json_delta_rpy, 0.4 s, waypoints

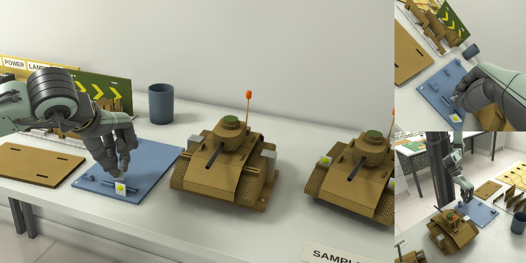R 321 -383 891, 4 -22 -97, 97 -21 8, 0, tips 19 47 148, 31 63 150, 8 65 149, -13 48 75. Camera -388 -559 1354, 88 1 -47, 2 -100 2

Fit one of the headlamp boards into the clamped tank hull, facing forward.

{"arm": {"position": {"x": -1.1, "y": -48.3, "z": 57.6}, "rotation": {"roll": 0.1, "pitch": 0.6, "yaw": -3.2}, "thumb": {"thumb_x": 1.3, "thumb_y": 11.7, "thumb_z": -3.9}, "index": {"index_x": -2.1, "index_y": -6.3, "index_z": -2.5}, "middle": {"middle_x": 0.0, "middle_y": -5.8, "middle_z": -1.8}, "ring": {"ring_x": 0.0, "ring_y": 1.0, "ring_z": -4.1}}}
